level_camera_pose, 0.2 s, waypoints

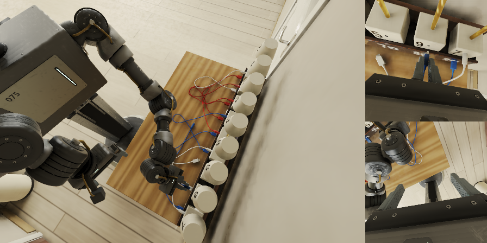R -252 518 38, 0 100 0, -67 0 -74, 110. L -24 792 -23, 57 77 -29, -45 0 -89, 11. Camera 1728, -4 94 34, 100 4 0
R437629259500600500433500426110 L494698244557577471455500411011

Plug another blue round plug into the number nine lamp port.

R437630259 L495698244557577471455500411000
